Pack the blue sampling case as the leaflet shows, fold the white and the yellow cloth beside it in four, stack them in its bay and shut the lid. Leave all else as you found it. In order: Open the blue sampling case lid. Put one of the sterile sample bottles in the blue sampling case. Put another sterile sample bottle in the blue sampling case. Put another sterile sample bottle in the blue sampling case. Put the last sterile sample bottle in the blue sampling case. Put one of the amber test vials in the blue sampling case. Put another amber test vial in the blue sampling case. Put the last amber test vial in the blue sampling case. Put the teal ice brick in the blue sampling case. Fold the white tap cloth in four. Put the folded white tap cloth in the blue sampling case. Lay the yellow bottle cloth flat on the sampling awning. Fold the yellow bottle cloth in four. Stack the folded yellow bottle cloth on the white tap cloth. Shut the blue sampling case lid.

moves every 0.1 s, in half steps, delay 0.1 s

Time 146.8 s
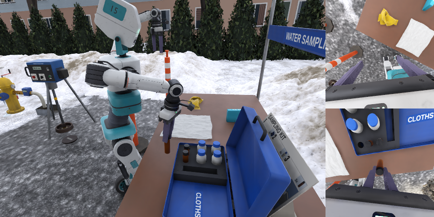C524 R502634445484598508451499413027e442547424 L491558633500600500539500408128e422512653

R546498552500494500500
R550498547500494500500
R554498538502494500500
R557500528502494500500
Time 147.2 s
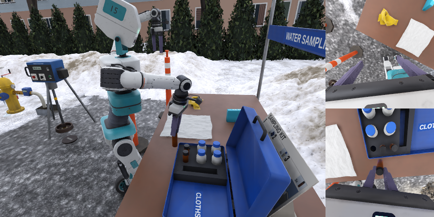C524 R512634457484598507455499411027e456551421 L491558633500600500539500408128e422512653

R553510514
R547518501
R536518495
R523514494
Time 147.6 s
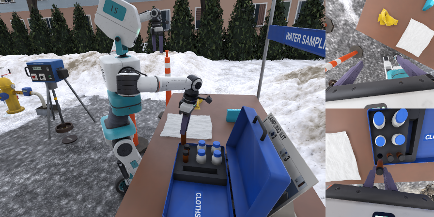C524 R523636460483598508457500410027e469557420 L491558633500600500539500408128e422512653

R512508496
R504502497
hold
R500500500
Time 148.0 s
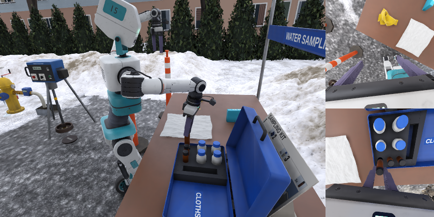C524 R527637459484598508457500410027e471558421 L491558633500600500539500408128e422512653

hold
R500504500
R500510500
R502512500
R502510500
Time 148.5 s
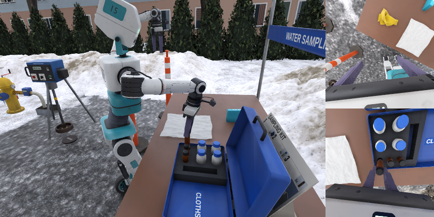C524 R527639459484598508457500410027e472558421 L491558633500600500539500408128e422512653

R500510500
R500512500
R500512500
R500510500
